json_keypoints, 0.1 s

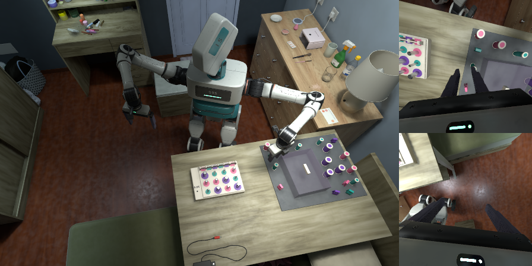R 381 -355 251, 0 0 -100, 0 -100 0, 128. L 384 400 158, 0 0 -100, -68 73 0, 36. Base. Camera 1007 124 1375, -49 -12 -86, -22 98 -1
{"right": {"points": [381.0, -355.6, 371.5, 381.1, -281.4, 251.6, 380.9, -429.4, 251.4]}, "left": {"points": [384.6, 400.0, 277.9, 365.4, 420.1, 157.9, 403.2, 379.3, 157.9]}, "base": [0.0, 0.0, 0.000]}

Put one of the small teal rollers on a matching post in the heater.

{"right": {"points": [380.9, -355.4, 371.6, 381.1, -281.4, 251.6, 380.9, -429.4, 251.6]}, "left": {"points": [380.3, 430.3, 243.1, 359.2, 449.0, 123.2, 400.3, 411.5, 123.1]}, "base": [-0.1, 0.0, 0.000]}
